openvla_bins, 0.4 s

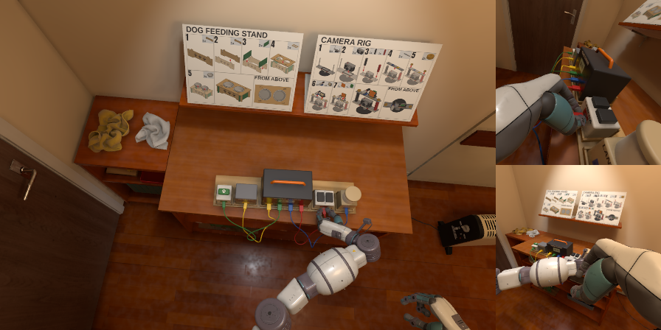R 501 453 993, -51 23 83, -6 -97 23, 11, tips 21 36 153, 23 80 155, 9 55 93. L 339 206 1400, -2 -45 89, 100 -8 -2, 0, tips 26 -47 152, 24 -74 155, 9 -56 79. Base. Camera 2181, 1 -38 -93

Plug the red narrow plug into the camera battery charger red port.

128 128 128 128 128 128 25 128 128 128 128 128 128 128 128 128 128 128 128 129 126 131 0 128 128 128 128 128 128 128 128 128 128 128 128
